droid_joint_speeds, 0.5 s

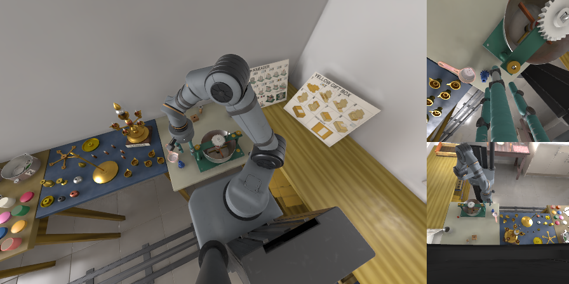R joints 53 -101 29 109 -14 49 41, 393 129 167, 0 -1 -100, -10 -99 1, 52. Torso joints 803. Base. Head -22 58. Camera 4 143 822, 49 -20 -85, -37 -93 0

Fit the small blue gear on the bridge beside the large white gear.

[-0.18, -0.03, 0.39, -0.29, 0.02, -0.10, 0.06, 0.59, 0.000, 0.000, 0.000, 0.000, 0.00, 0.00]
